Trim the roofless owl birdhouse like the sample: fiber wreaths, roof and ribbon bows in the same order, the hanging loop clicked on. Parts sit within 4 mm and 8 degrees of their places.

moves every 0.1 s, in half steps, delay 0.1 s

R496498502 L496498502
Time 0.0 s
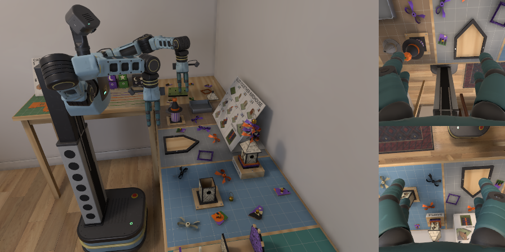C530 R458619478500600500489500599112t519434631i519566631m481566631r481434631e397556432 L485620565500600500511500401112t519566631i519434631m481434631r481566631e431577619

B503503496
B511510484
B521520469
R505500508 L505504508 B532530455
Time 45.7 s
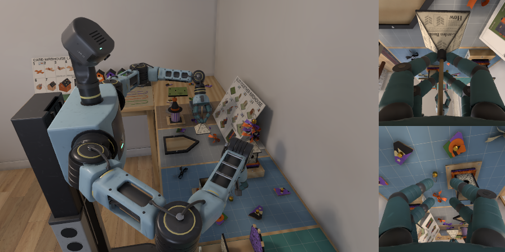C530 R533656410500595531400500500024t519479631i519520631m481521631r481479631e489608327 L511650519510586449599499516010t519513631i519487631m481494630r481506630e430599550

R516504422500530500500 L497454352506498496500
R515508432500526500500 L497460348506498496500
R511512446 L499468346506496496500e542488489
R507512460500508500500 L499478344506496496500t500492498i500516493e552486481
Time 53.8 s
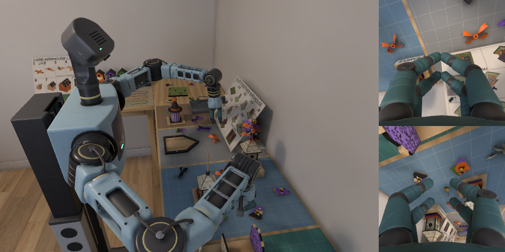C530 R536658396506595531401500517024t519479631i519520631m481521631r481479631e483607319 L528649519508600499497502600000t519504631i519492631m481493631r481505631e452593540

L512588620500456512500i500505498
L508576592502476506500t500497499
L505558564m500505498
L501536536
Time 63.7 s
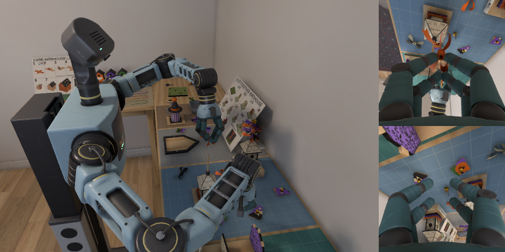C530 R536658395505595531401500517024t519479631i519520631m481521631r481479631e483607319 L515625436511595472594500535008t519511630i519487630m481494630r481505630e472580516

L493520438
hold
hold
L498504496500498500500
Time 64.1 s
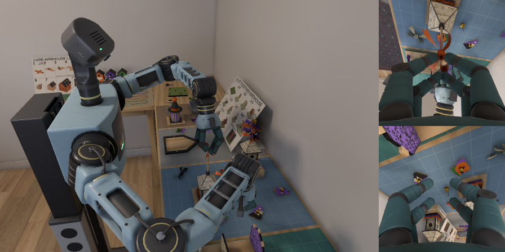C530 R536658396506595531401500517024t519479631i519520631m481521631r481479631e483607319 L514627429511595471594500535008t519511630i519487630m481494630r481505630e474580511

hold
L498502496
hold
L500502496
L500512496
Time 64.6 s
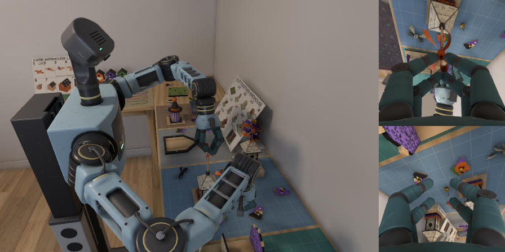C530 R536658396505595531401500517024t519479631i519520631m481521631r481479631e483607319 L514627429511595471593500536008t519511630i519487630m481494630r481505630e474580511

L502524494
L502534494500502500500
L500538496
L500552496502502502500
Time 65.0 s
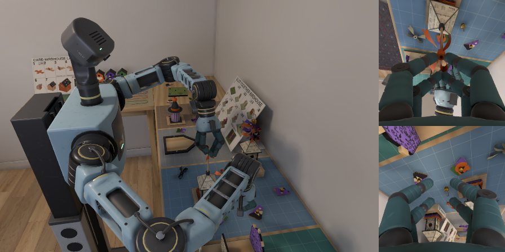C530 R536658396506595531401500517024t519479631i519520631m481521631r481479631e483607319 L515631428511595471593500536008t519511630i519487630m481494630r481505630e475582510

L498570498
L500582498
L498586498
L498572498
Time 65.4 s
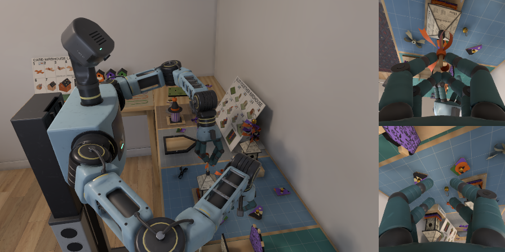C530 R536658396506595531401500517024t519479631i519520631m481521631r481479631e483607319 L515642428510595472594501535010t519512630i519486630m481494630r481505630e476587510

L498552498
L498528498
L498514498t500495499i500508498m500507497r500492497
Lt500497499i500504498m500504498r500496498
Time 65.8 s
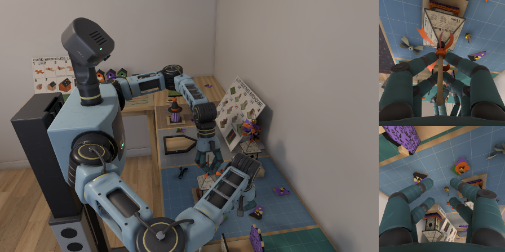C530 R536658396506595531401500517024t519479631i519520631m481521631r481479631e483607319 L515651428510595472594501535010t519512630i519485631m481494630r481505630e477590510

Lt500497499
Li500505498
hold
hold
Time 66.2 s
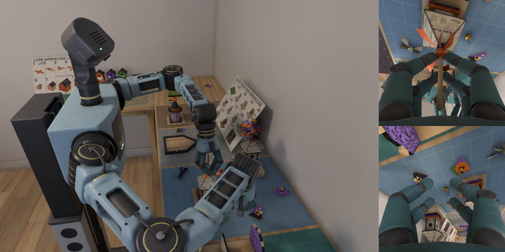C530 R536658396506595531401500517024t519479631i519520631m481521631r481479631e483607319 L515651428510595472594501535012t519512631i519484631m481493630r481506630e477590510

hold
L500502496
hold
hold
L500502498
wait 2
L498500498t500498499i500503499m500502499r500497499
R496502498 Lt500501500i500501500m500499500r500499500
R478506498 L496498498t500502500i500498500m500498500r500502500
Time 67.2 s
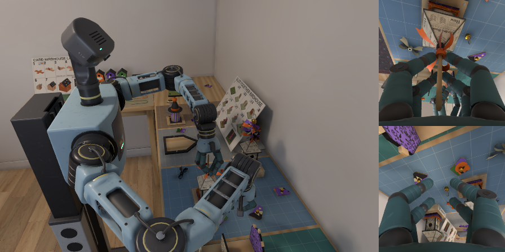C530 R536658396506595531401500517024t519479631i519520631m481521631r481479631e483607319 L515651428510595472594501535013t519513631i519484631m481492630r481506631e477590510

R456510499 L498496498t500504500i500496500m500496500r500504500
R422518502500502500500 L498480498t500508500i500492500m500489500r500513500
R394524506500504500500 L498462496t500506500
R372528517500506502500 L498438496i500499500m500492500r500510500
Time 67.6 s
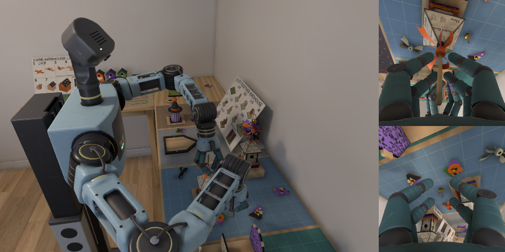C530 R526660396506595531402501518024t519479631i519520631m481521631r481479631e478607315 L515648429510595472594501535026t519520631i519477631m481484631r481515631e476589511

R363530529500510502500 L496424498i500502500m500496500
R359530545500512502500 L496418504
R363530561500512502500e522520522 L490422516
R374528579500512502500 L479440554500498500500m500499500
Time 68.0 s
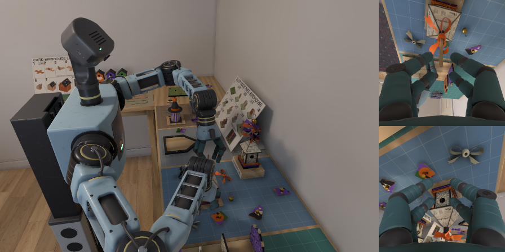C530 R502665404508595530403501524024t519479631i519520631m481521631r481479631e475609313 L514635430510595472594500535025t519521631i519479631m481480631r481520631e475584511

R386528594500514502500 L466462595500496500500
R402526612502514502500 L461484631500490500500e414498622
R420524626502514500500 L459498647500482500500
R443526635502514500500 L463508653500474500500
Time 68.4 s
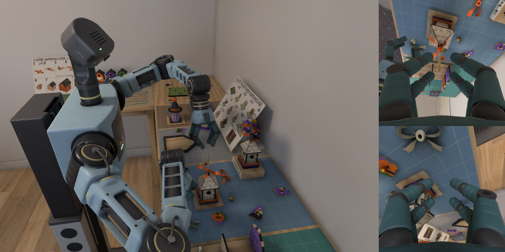C530 R485669422510595529405500532024t519479631i519520631m481521631r481479631e487618328 L509630449512595472592500540025t519521631i519479631m481480631r481520631e464582528

R463526641502514500500e564554681 L467516655500470502500
R483526644502514500500 L473522657502466502500
R499528646502512500500 L477526656502464502500
R511526638502510500500 L481530656502462502500
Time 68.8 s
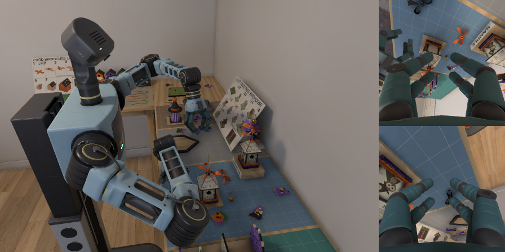C530 R481674447512595528408500539024t519479631i519520631m481521631r481479631e495627356 L504632476518595474583500557025t519521631i519479631m481480631r481520631e444587544

R518526626 L487534656502462500500
R522520598502504500500 L491540656502464500500
R519516570 L497546656502464500500
R515510538 L501550654502462500500
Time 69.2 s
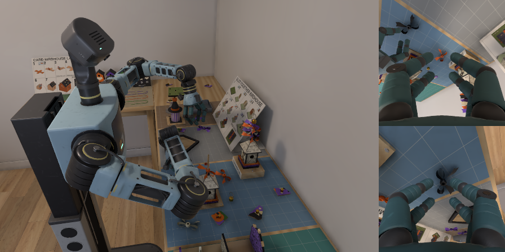C530 R484677466513595528409500542024t519479631i519520631m481521631r481479631e495629374 L503638503523595478569501573025t519521631i519479631m481480631r481520631e425593551

L505556652502462500500
L509562650502462500500
L513570648502462500500
L517576646502462500500
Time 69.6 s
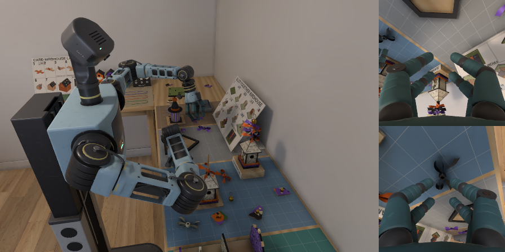C530 R485678468513595528409500542024t519479631i519520631m481521631r481479631e494629375 L505648528527595483551501586025t519521631i519479631m481480631r481520631e416596552

L521584642504462500500
L525590636504466500500
L529594627504472500500e538506499
L528594615504480500500e552508497
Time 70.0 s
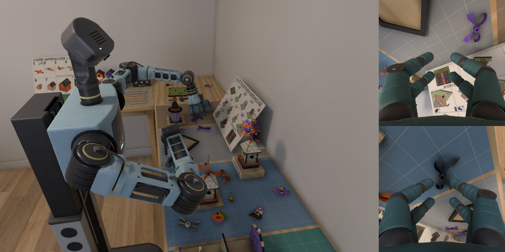C530 R485678468513595528409500542024t519479631i519520631m481521631r481479631e494629375 L510662552529595488534501594025t519521631i519479631m481480631r481520631e418598552

L528590601504486498500e560512493
L524576580
L517558558
L509536534
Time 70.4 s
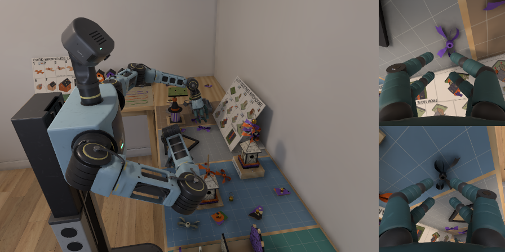C530 R485678468513595528409500542024t519479631i519520631m481521631r481479631e494629375 L514675567530595490528501596025t519521631i519479631m481480631r481520631e427600550

hold
L498506502
hold
hold
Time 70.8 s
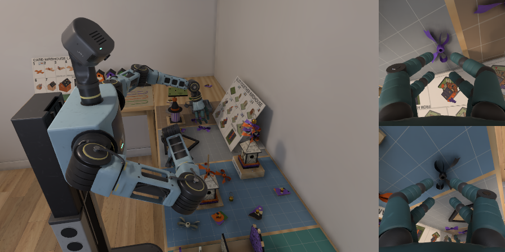C530 R485678468513595528409500542024t519479631i519520631m481521631r481479631e494629375 L515677569530595491528500596025t519521631i519479631m481480631r481520631e429601550

R502510508
R506520520
R509536526
R506546522500500500500t500505500i500495500m500495500r500505500
R504546512
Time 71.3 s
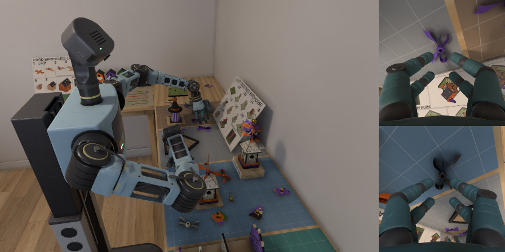C530 R486682471513595528409500542024t519480631i519520631m481521631r481479631e493631379 L515678569531595492528500596025t519521631i519479631m481480631r481520631e429601550

R502536504t500505500i500494500m500495500r500505500
R500522498t500505500i500494500m500495500r500505500
Rt500505500i500495500m500495500r500505500
Rt500500499i500500499m500495500r500505500
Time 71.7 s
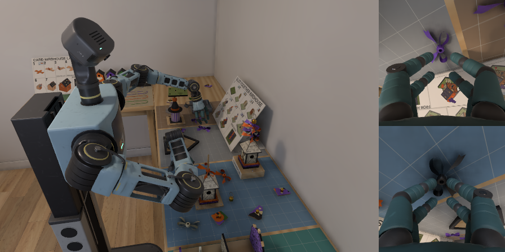C530 R487687473513595528409500542013t519485631i519515632m481514631r481486631e492632379 L515677569531595492528500596025t519521631i519479631m481480631r481520631e429601550

Rt500499499i500500499m500495500r500505500
Rm500495500r500505500
Rm500495500r500505500
Rm500495500r500505500
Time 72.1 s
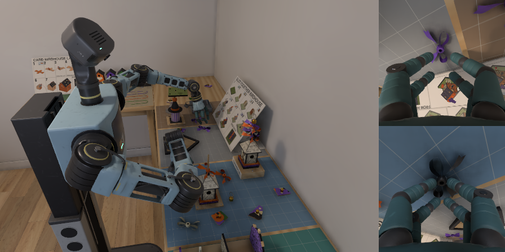C530 R487687473513595528409500542015t519484631i519515631m481509631r481491631e492632379 L515678569531595491528500596025t519521631i519479631m481480631r481520631e429601550

Rt500502499i500495498m500496498r500504498
Rt500504498i500492497m500494496r500506496
Rt500503499i500494498m500496497r500504497
R498490496t500504500i500494499m500495498r500505498
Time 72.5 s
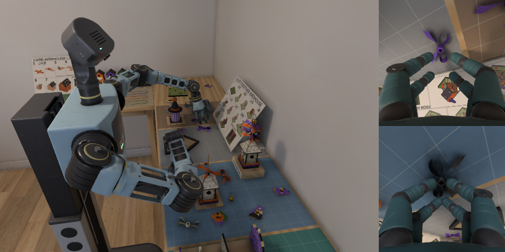C530 R487687473513595528409500542013t519485630i519514630m481506630r481494630e492632379 L515677569531595491528500596025t519521631i519479631m481480631r481520631e429601550

R496470492t500504499
R496438484i500494498m500495498r500505498e514470508
R493406470500496500500t500504499i500493498m500494498r500506498
R493380456500490500500t500504499i500492497m500494497r500507497
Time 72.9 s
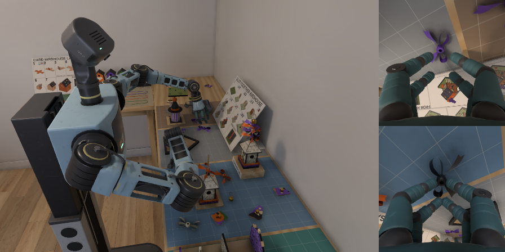C530 R486679471513595528409500542012t519486630i519514631m481506630r481494631e494629378 L515677570531595491528500596025t519521631i519479631m481480631r481520631e429600550

R493366442500484500500t500505499i500491497m500492497r500508497
R497360434498480500500t500506498i500490496m500491496r500509496
R501358426498476500500t500507497i500489495m500490495r500510495
R508360420498474500500t500508497i500488495m500489494r500511494
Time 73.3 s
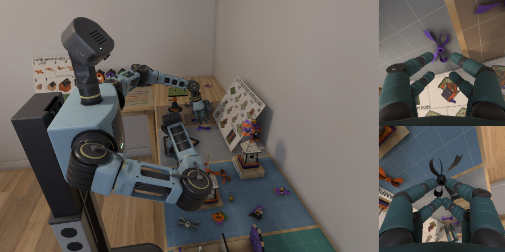C530 R486655461510595530405500532010t519486630i519513631m481506630r481494630e499620370 L515678569531595491528500596025t519521631i519479631m481480631r481520631e429600550

R518364416500474500500
R536376409500476500500
R560392407498476500500
R584418414498478500500
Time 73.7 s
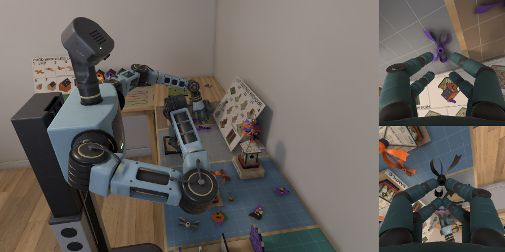C530 R491633446506595531402501518009t519487630i519512630m481506630r481494630e501611357 L515677569531595491528500596025t519521631i519479631m481480631r481520631e429600550

R607448430498482502500
R607476450500488502500
R591494470
R562504483
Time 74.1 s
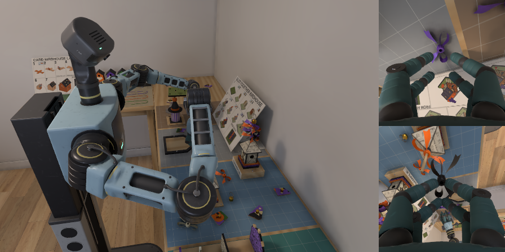C530 R508627437502595531400499509009t519487630i519512630m481506630r481494630e500608349 L515677569531595491528500596025t519521631i519479631m481480631r481520631e429600550

R532504491
R512504496500500498500
R502502496
hold
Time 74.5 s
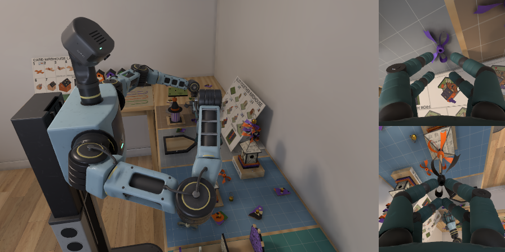C530 R513627437503595531400500509008t519487630i519512630m481506630r481494630e500608349 L515678569531595491528500596025t519521631i519479631m481480631r481520631e429600550

hold
R500514498 L508510490500500502500
R500524500500502500500 L518520486
R500532500500502502500 L524538484
R500536498 L520548486t500496500i500505500m500504500r500496500
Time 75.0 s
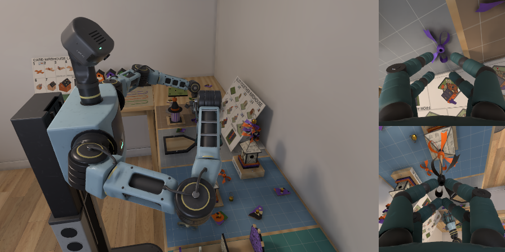C530 R513629437503595531400500509008t519487630i519512630m481506630r481494630e499609349 L517679568530595491528500596025t519521631i519479631m481480631r481520631e433602549

R500546498 L512546490
R498560498 L504536492t500496500i500505500r500496500
R498572498 L498520496t500496500i500505500m500504500r500496500
R498574496t500504498i500493497m500493497r500507497 Lt500496500i500505500m500504500r500496500
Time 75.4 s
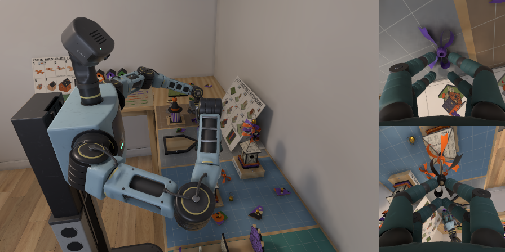C530 R513637437502595531400499510009t518487630i519512631m481506630r481494630e498613347 L520687567529595491528500596016t519516631i519484631m481483631r481517631e437604547

R498562496t500502499i500496498m500496498r500504498 Lt500501500i500499500m500504500r500496500
R498546496 Li500499500m500504500r500496500
R498526498 Lm500504500r500496500
Lm500504500r500496500
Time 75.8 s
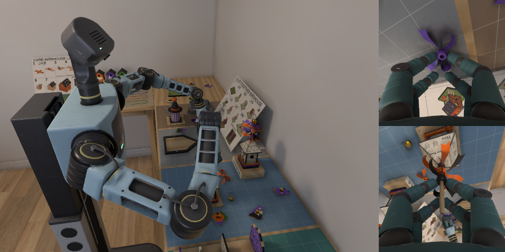C530 R513647437502595531400499510012t518486630i519514631m481506630r481494630e496617346 L519688568530595491528500596016t519517631i519484631m481488631r481512631e437604547

Lm500504500r500496500
Lm500504500r500496500
Lm500504500r500496500
Lm500504500r500496500
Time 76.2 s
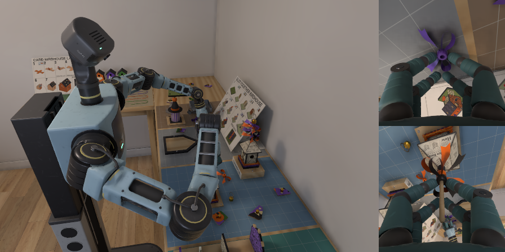C530 R513648437502595531400499510012t518486630i519514631m481506630r481494630e496617346 L519688568530595491528500596017t519517631i519484631m481493631r481507631e437604547

Lt500498499i500505498m500503498r500497498
Lt500494498i500511496m500508496r500492496
L496498494t500491498i500514495m500512494r500488494
Lt500493498i500510496m500509495r500490495
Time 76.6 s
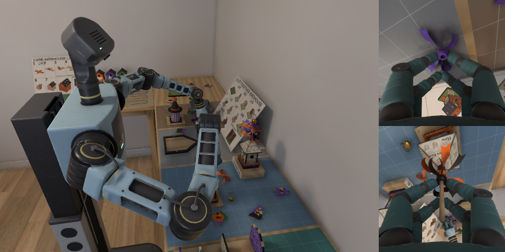C530 R513648437502595531400499510012t518486630i519514631m481506630r481494630e496617346 L519688567530595491528500596011t519515630i519488630m481494630r481506630e436604547

Li500509497m500509496
hold
Lr500491496
Li500510496
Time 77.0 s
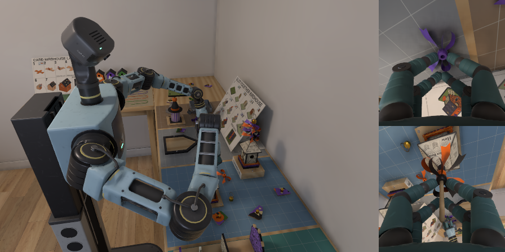C530 R513648437502595531400499510012t518486630i519514631m481506630r481494630e496617346 L519687567530595491528500596010t519514630i519488630m481494630r481506630e436604548

hold
Rt500502499i500497499m500498499r500502499 L496488492t500494498i500510496m500510495r500490495
R498500496t500499500i500500501m500500501r500499500 L496468488m500511495r500489495
Rt500498500i500502500m500502500r500498500 L495440472i500510496
Rt500496500i500504500m500504500r500496500 L497412448500502500500
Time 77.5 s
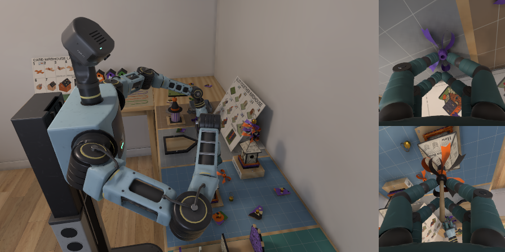C530 R513648437502595531400499510014t518485630i519515631m481507631r481493630e496617346 L519684567530595491528500596009t519514630i519488630m481494630r481506630e434602548

R498490496t500493500i500507499m500512500r500489500 L496392420500508502500t500493498i500511496
R498472496t500495500i500505499r500489500 L496382398500516502500
R498450496t500499500i500502500m500509500r500491500 L494384382500524502500
R498434496 L494388374500530500500
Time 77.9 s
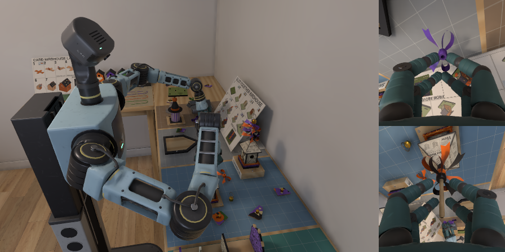C530 R513645437502595531400499510026t519479630i519520630m481517631r481483631e497615346 L519667554529595490533500594009t519513630i519489630m481494630r481506630e428597550

R496420490 L493394366500536500500
R492412478500498500500 L493400360498538502500
R477426448500480500500 L493408354498540502500e522474494
R460456411500454500500 L491414350498540502500e530472491
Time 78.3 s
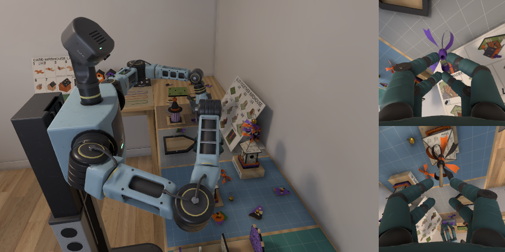C530 R512631435502595531400499509024t519480630i519520631m481520631r481480631e498609346 L518649532527595485551499586008t519513630i519489630m481494630r481506630e429594550

R448506387500426500500 L491420346500540502500e540470487
R446558381500406500500 L491426342500540502500e548470483
R450600393498394500500 L493434340500542502500e558468477
R456628409498388500500 L493440338498542502500
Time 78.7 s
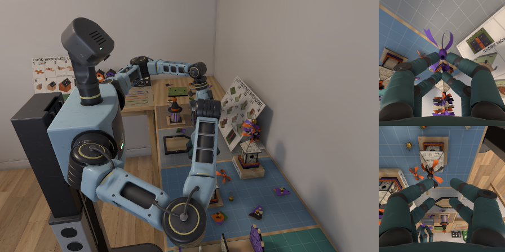C530 R504633418490595529405500468024t519480630i519520631m481520631r481480631e490613330 L517635506522595480569499573008t519513630i519489630m481494630r481506630e438588547

R463640425498386502500 L491448338498540500500
R469646435500388502500 L491454334498540500500
R475644442500398500500 L491460332500540500500
R479636450500418500500 L491466330500540500500
